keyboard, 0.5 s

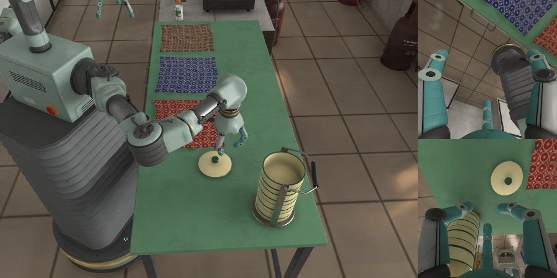R 68 830 728, 0 100 0, 51 0 86, 48, tips 0 -37 146, 26 15 145, -25 15 145. L -404 707 1409, 0 100 0, 90 0 -44, 142, tips 0 82 147, 71 -41 147, -71 -41 147. Base. Camera 1847, 1 74 67, 100 -1 0

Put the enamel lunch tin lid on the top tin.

R> a21 f73 w51 q4 z6 thumb 0 0 1 index 6 4 2 middle -7 3 2
